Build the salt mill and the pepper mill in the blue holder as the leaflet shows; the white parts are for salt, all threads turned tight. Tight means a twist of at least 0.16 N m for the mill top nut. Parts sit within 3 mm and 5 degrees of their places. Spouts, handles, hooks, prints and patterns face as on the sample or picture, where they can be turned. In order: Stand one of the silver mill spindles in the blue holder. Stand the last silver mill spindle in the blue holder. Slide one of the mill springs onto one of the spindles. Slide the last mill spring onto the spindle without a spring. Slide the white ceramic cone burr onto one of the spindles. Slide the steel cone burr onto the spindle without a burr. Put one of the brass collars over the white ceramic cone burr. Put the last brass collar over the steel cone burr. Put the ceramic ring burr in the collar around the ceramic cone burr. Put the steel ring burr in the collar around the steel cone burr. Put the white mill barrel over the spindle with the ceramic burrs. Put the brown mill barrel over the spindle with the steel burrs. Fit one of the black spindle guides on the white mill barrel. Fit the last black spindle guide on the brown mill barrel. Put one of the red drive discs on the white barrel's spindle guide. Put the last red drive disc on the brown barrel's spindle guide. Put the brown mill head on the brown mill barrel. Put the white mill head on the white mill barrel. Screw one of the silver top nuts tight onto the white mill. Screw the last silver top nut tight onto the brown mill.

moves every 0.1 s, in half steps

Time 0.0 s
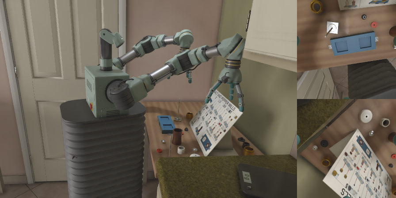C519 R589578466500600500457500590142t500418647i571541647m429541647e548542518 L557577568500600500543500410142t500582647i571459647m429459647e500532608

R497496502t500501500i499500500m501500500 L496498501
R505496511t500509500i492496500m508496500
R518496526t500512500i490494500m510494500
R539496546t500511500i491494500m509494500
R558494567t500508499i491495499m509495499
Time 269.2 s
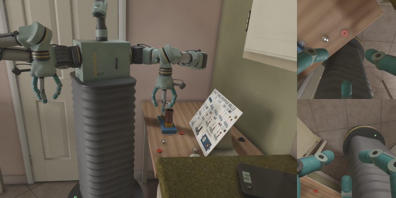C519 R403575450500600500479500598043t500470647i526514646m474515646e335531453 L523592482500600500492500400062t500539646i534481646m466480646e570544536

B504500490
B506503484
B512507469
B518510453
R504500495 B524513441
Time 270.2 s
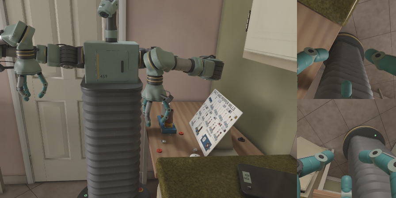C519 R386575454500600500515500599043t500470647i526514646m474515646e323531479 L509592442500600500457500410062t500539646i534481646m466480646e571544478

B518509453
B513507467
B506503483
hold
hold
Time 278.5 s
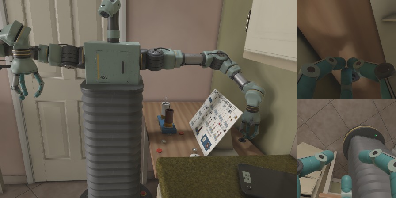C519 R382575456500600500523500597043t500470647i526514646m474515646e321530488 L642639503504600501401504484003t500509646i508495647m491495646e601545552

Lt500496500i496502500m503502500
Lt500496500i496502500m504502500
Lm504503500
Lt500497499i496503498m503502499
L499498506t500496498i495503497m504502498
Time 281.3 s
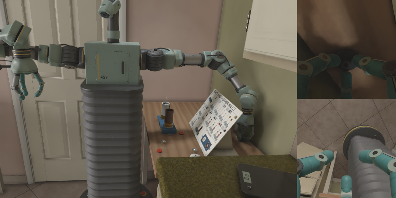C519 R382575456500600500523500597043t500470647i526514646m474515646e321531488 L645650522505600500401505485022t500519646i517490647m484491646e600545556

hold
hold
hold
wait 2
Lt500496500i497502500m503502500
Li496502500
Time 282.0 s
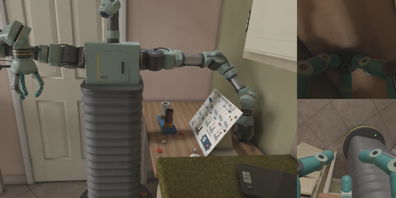C519 R382575456500600500523500597043t500470647i526514646m474515646e321531487 L645651522506600500401506485021t500519646i516491646m484491646e600546556

Lt500495500i496502500m504502500
Lt500501500i496502500m504502500
Lt500499499i499501499m501501499
Lt500495498i494503497m505503497
Lt500491497i491505495m509505495
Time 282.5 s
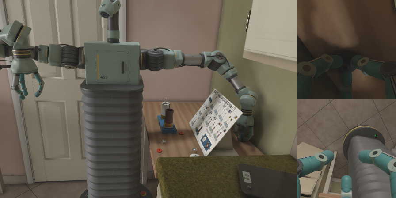C519 R382575456500600500523500597043t500470647i526514646m474515646e321531487 L645651522505600500401505485015t500517647i513493646m487492646e600546556

Lt500490496i489506494m510506494
L498496501t500491496
L498490501
L498484501502500499500i491505495m509505495
L499480503i491505495
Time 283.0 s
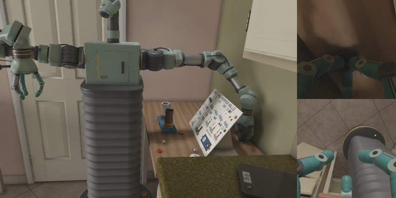C519 R382575456500600500523500597043t500470647i526514646m474515646e321531487 L645650522506600501401506485011t500513646i512494645m488494645e600546556

L499478503
L499482503
hold
hold
hold
Lt500495497i490504495m510504495
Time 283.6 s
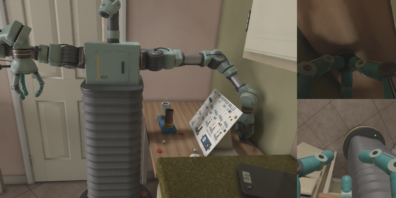C519 R382575456500600500523500597043t500470647i526514646m474515646e321531487 L645648522506600501401506485011t500513646i512494645m488494645e600545558

hold
L494490492
L490478475498500501500
L486464447
L481454416499498503500
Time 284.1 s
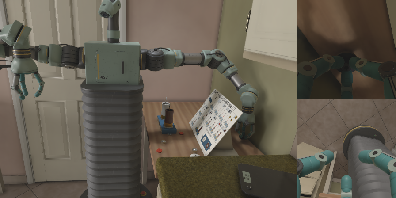C519 R382575457500600500523500597043t500470647i526514646m474515646e321531487 L644645519505600501401505485011t500513645i512494645m488494645e600544557

L481448390499498503500
L482446377499498503500
L483446371499500503500
L485446372499500503500t500495498i489503495
L484446373499500503500
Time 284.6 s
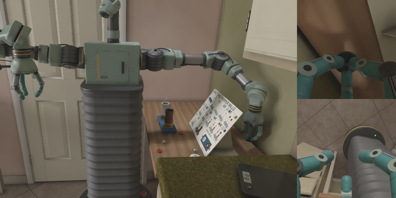C519 R382575456500600500523500597043t500470647i526514646m474515646e321531487 L641635495503600501401503485011t500513645i512494645m488494645e602545546

L482444374
L473444375
L464442377498500501500
L449444382498502501500
Re501502497 L434446390e495500426
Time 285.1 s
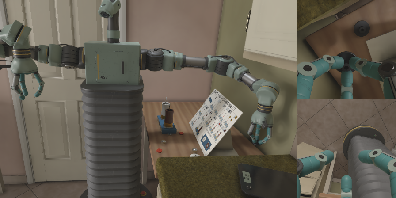C519 R382575456500600500523500597043t500470647i526514646m474515646e321531487 L635625469502600500401502485011t500513645i512494645m488494645e603549530

L416450402
L403454414
L389460426
L380466437499500503500
L374470446
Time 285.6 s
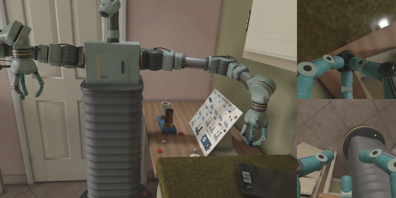C519 R382575456500600500523500597043t500470647i526514646m474515646e321531487 L616616451502600500401502485011t500513645i512494645m488494645e602548520

L370474455
L366478460m511503495
L364480464
L362482468
L363482470e484496438
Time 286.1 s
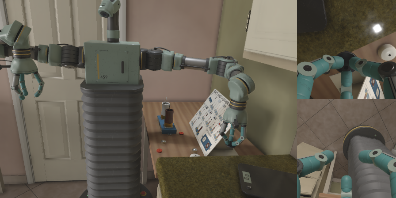C519 R382575456500600500523500597043t500470647i526514646m474515646e321531487 L589612442501600500401501485011t500513645i512494645m488493645e601548511

L363484473
L364484474
L362484475
L362484475
L362486475
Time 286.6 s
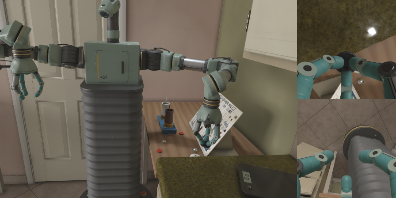C519 R382575456500600500523500597043t500470647i526514646m474515646e321531487 L561610436501600500401501485011t500513645i512494645m488493645e596548497

L362486475
L363486477
L363486477
L362486475
L364486474498502501500
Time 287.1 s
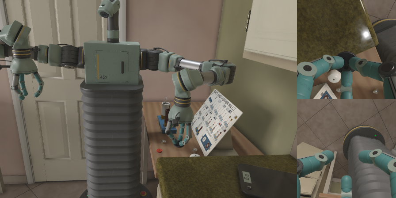C519 R382575456500600500523500597043t500470647i526514646m474515646e321531487 L533607430501600500401501485011t500513645i512494645m488493645e585549478

L364484474t500496498i488503494
L364484474500502500500
L363484473500502500500
L364484471
L366482470500502500500
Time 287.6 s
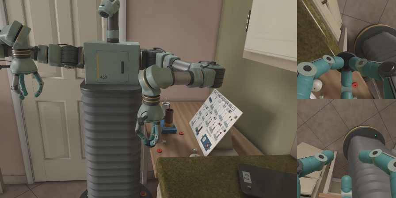C519 R382575456500600500523500597043t500470647i526514646m474515646e321531487 L505605424501600500401501486011t500513645i511493645m488493645e566548459

L366482470500504500500
L366480470
L368480469500504500500
L368480466e370492451
Re502494499 L369478464498504501500e364490460
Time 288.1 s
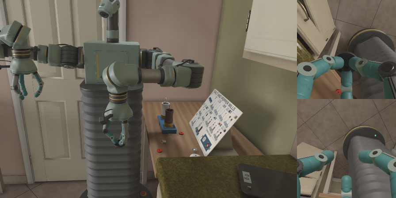C519 R381575456500600500523500597043t500470647i526514646m474515646e321531487 L478601417502600501401502489011t500513645i511493645m488493645e541545446

L376478464498504501500e370488470
L391478465497504499500e379484479
L417482474499504498500t500497499i489504494m512504494
L448488484
L476492492
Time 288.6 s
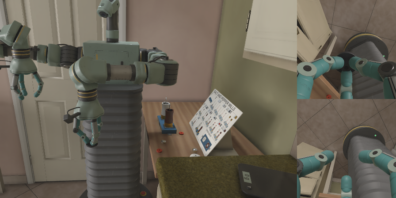C519 R381575456500600500523500597043t500470647i526514646m474515646e321530488 L457598410503600501400503491011t500513646i511494645m488493645e519542442

hold
hold
L502496503
hold
hold
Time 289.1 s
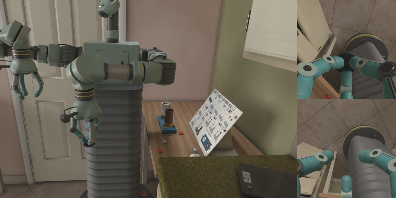C519 R382575456500600500523500597043t500470647i526514646m474515646e321530488 L456597410502600500400502492011t500513646i511494645m488493645e517542442

hold
hold
L505498504
L508498504
hold
hold
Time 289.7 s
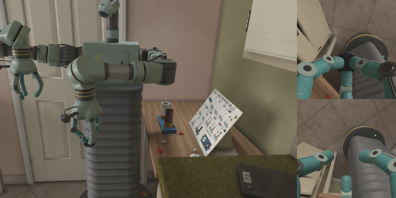C519 R381575456500600500523500597043t500470647i526514646m474515646e321530488 L456597410502600500400502492011t500513646i511494645m488493645e518542442

hold
hold
B500500502
B501498507
B502496515
B503493525
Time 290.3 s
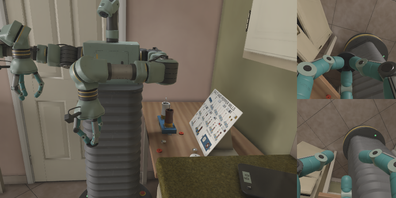C519 R383575454500600500520500598043t500470647i526514646m474515646e321530484 L459597410502600500401502489011t500513646i511494645m488493645e519542443

B505491534
B506489542
B507487549
Lm511505494 B508485557
B509483563
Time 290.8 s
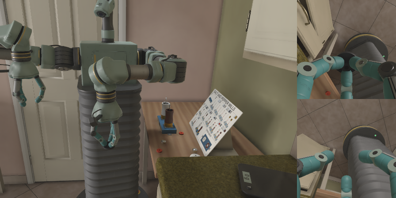C519 R393575438500600500502500600043t500470647i526514646m474515646e326531459 L475598407502600501404502471011t500513646i511494645m488493645e528542450

B510482569
Lm512504494 B511481574
Li490504495 B512480578
B512479581
B513479584
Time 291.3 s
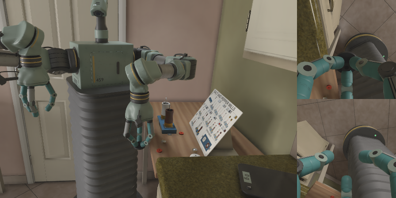C519 R414575416500600500475500597043t500470647i526514646m474515646e343530419 L502598410502600501416502446011t500514646i511494645m488494645e540542465

B513478585
B513478585
B512479584
B512479583
B512479580
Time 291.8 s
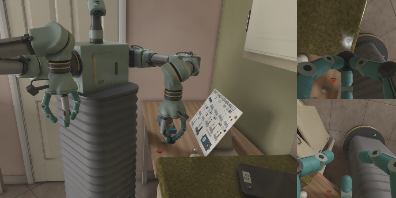C519 R443575401500600500446500584043t500470647i526514646m474515646e375530382 L529598422501600502436502423011t500514646i511494645m488494645e549542486

B512480577
B511482572
B510483567
B508484560
B507486554
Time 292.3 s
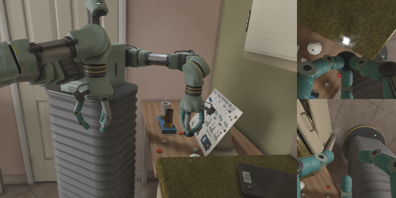C519 R469575395500600500427500569043t500470647i526514646m474515646e409530359 L547598436501600502457502410011t500514646i511494645m488494645e550542504

B506488546
B506490538
B504492530
B503494522
B502497512
